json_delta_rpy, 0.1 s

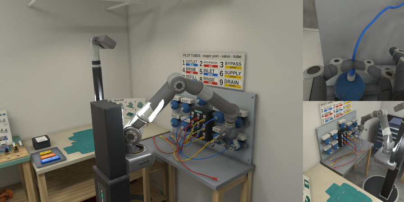R 624 -244 127, 14 16 -98, -8 99 15, 0, tips 0 -12 157, 30 94 176, 0 7 160, -30 94 176. Base. Camera -610 -1155 810, 56 80 -23, 81 -58 -4

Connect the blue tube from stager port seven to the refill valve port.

{"arm": {"position": {"x": 2.3, "y": 0.0, "z": -0.5}}}
